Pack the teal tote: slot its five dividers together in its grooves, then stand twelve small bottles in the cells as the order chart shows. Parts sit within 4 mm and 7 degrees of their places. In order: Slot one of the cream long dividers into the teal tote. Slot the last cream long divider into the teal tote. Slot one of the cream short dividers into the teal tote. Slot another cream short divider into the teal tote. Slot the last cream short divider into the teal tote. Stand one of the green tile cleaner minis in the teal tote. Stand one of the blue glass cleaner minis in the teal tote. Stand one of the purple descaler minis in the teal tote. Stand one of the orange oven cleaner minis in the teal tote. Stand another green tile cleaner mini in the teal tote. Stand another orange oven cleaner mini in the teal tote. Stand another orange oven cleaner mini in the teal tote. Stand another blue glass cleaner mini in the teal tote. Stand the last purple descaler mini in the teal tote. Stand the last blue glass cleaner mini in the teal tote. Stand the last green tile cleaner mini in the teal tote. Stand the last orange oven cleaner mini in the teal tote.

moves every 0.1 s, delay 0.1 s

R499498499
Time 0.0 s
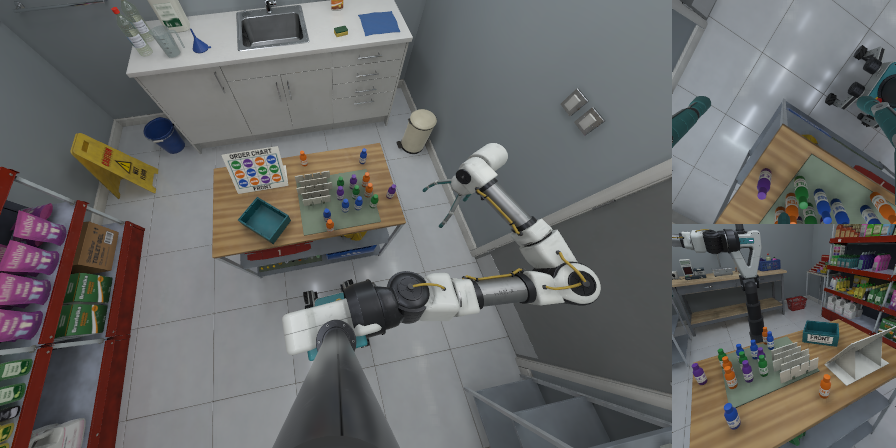C568 R612711355500600500403500474175t500404700i583548700m417548700e642645269

hold
Re500503499
hold
R499498498e500511500
Re500516501
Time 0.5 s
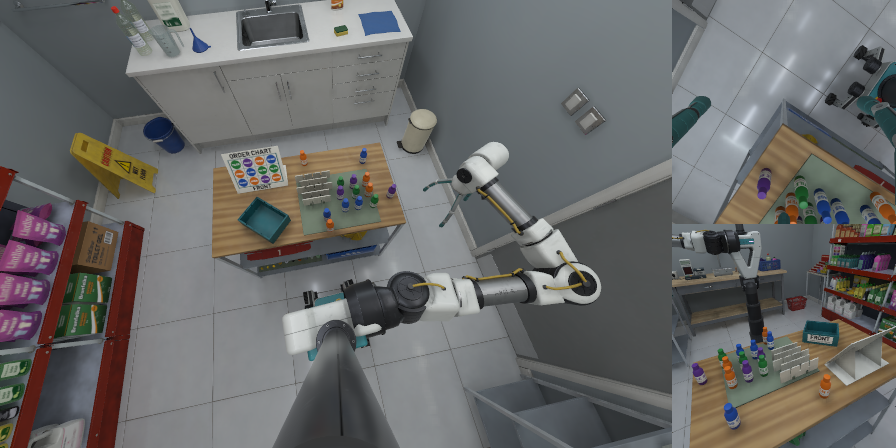C568 R612709355500600500403500474175t500404700i583548700m417548700e642645269

Re500521502
Re500523503
Re499523503
Re499526505
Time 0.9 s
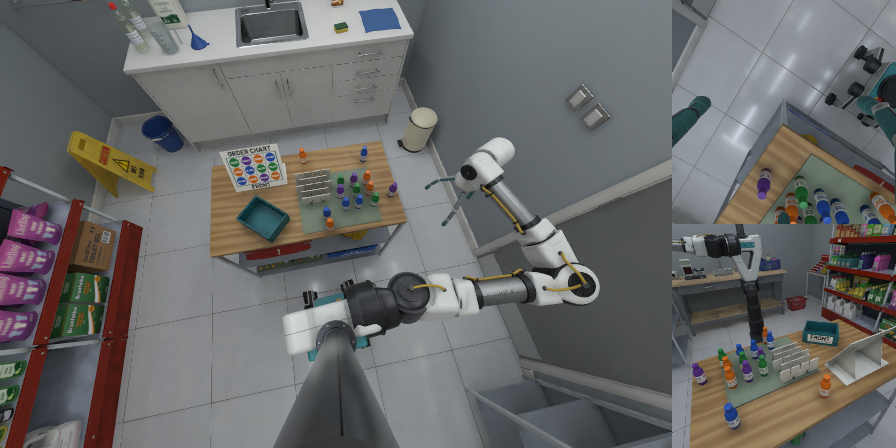C568 R612703355500600500403500474175t500404700i583548700m417548700e642646269

Re499529506
Re499531507
Re499531508
Re499530509
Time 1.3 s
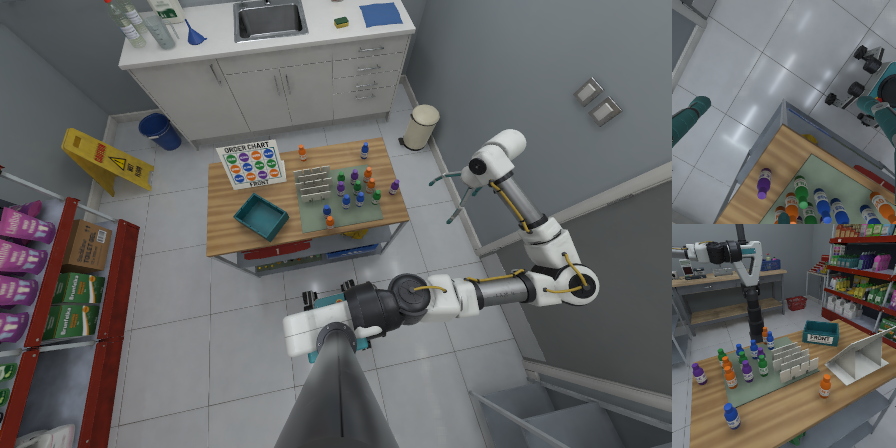C568 R613694353500600500403500474175t500404700i583548700m417548700e642645269

Re499527508
Re499525508
Re499523507
R499499499e498522507
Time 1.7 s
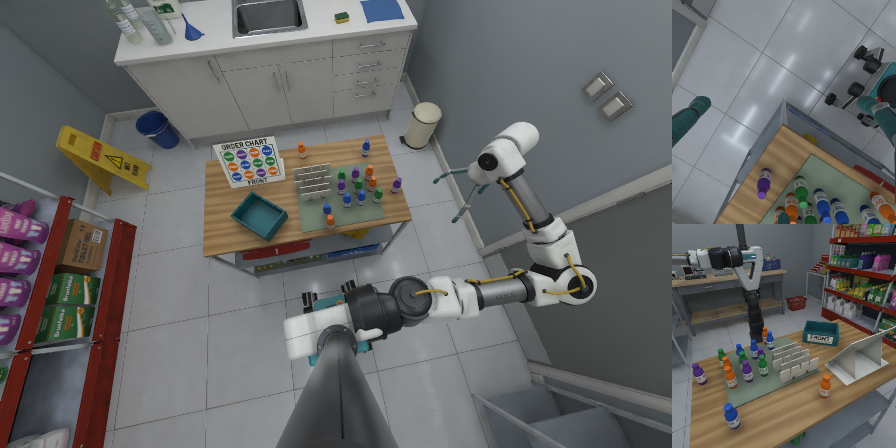C568 R614686351500600500403500474175t500404700i583548700m417548700e642647270

Re499520507
Re499517505
hold
R499499498
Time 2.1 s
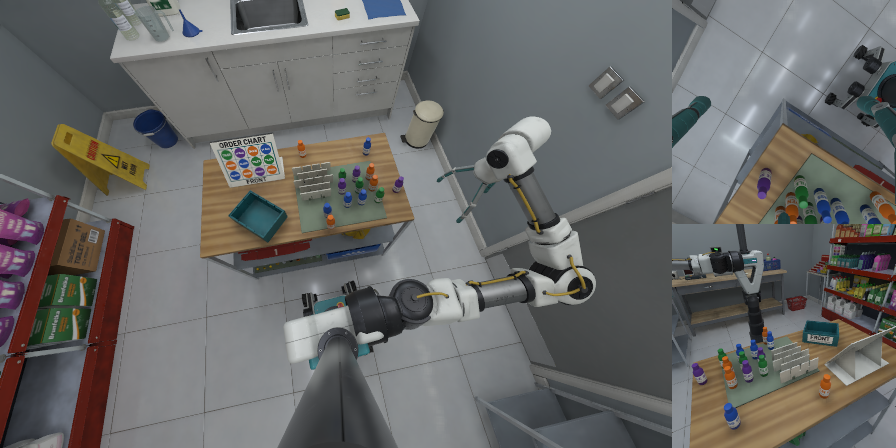C568 R614681349500600500403500474175t500404700i583548700m417548700e643647270

hold
hold
hold
B504505500
B512516500
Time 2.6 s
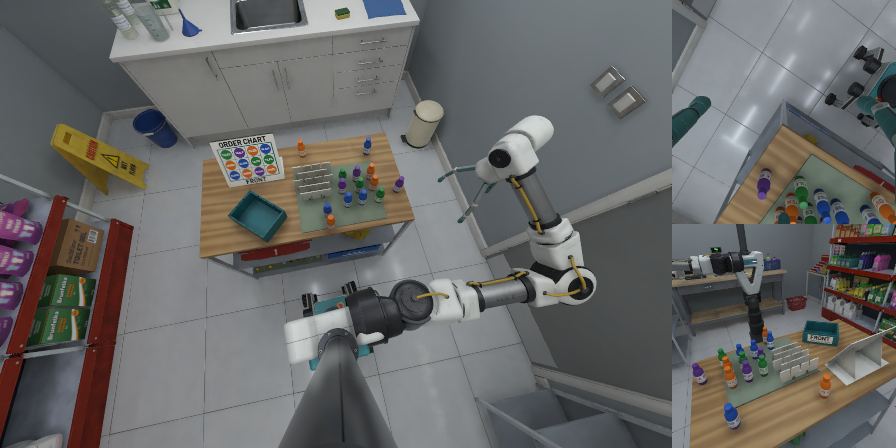C568 R614680348500600500403500474175t500404700i583548700m417548700e642647271

B521528500
B528539500
B533546500
B536549500
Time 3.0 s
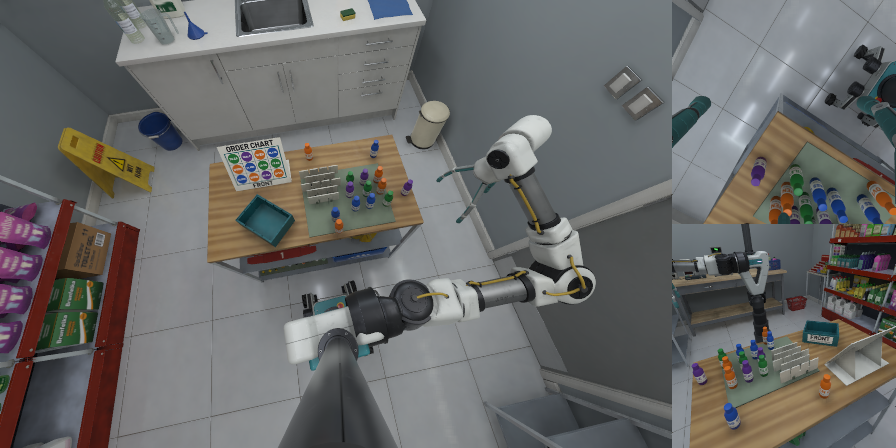C568 R611680347500600500403500474175t500404700i583548700m417548700e639647270

B536548500
B533543500
B527535501
B520526501
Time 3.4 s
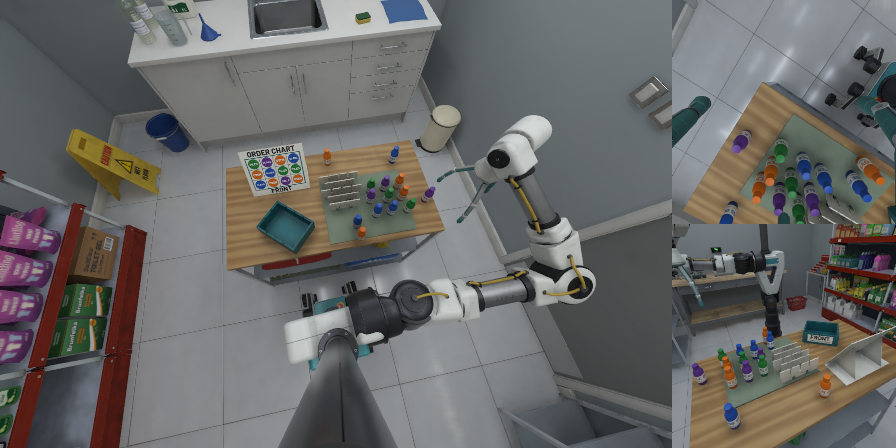C568 R615679348501600500403501474175t500404700i583548700m417548700e645647271

B512515500
hold
hold
hold
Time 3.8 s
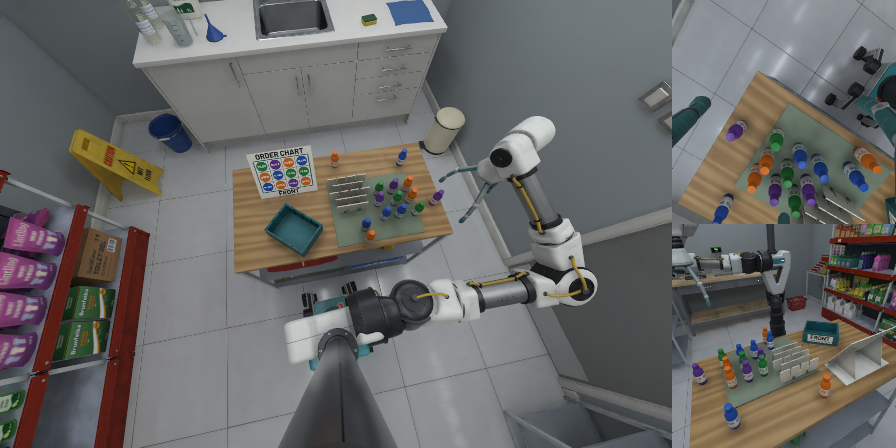C568 R617680349500600500403500474175t500404700i583548700m417548700e645647270

hold
hold
hold
hold
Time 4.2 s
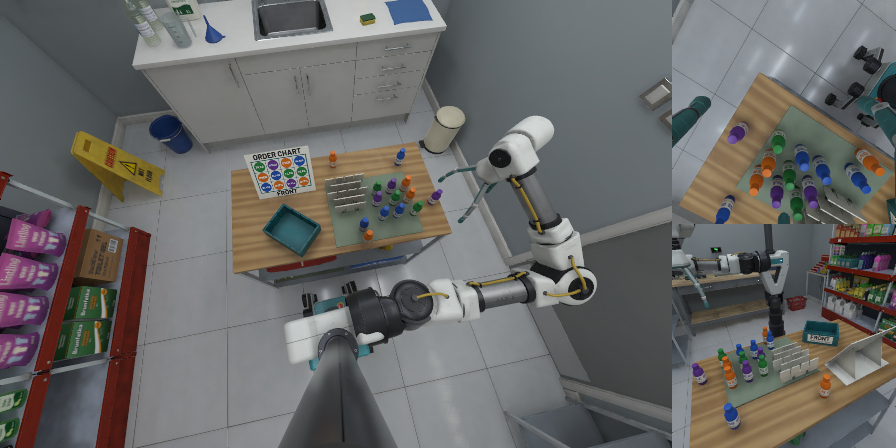C568 R614680348500600500403500474175t500404700i583548700m417548700e642647270

hold
hold
R499499499
hold
hold
